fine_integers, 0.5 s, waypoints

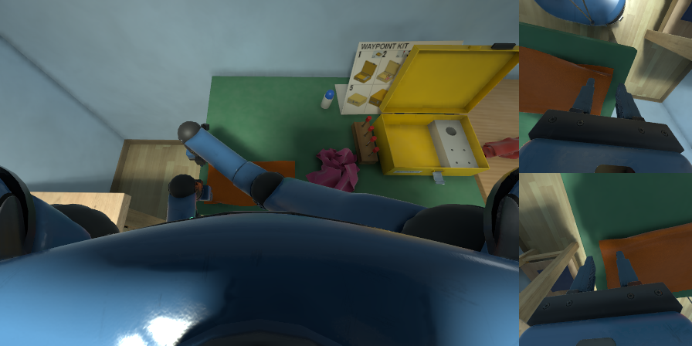R 433 217 57, 0 -1 -100, 1 -100 1, 40. L 288 218 56, 13 0 -99, 0 100 0, 40. Base. Head 0 69. Camera 86 1 834, 36 0 -93, 0 -100 0
43307,21708,5681,31333,114,-41,3963,28790,21770,5606,2,30067,9,3981,0,0,0,17,12015

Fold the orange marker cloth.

43740,21763,1687,31389,-61,4,3963,28720,21803,1755,76,30061,27,3981,-1,12,2,17,12013
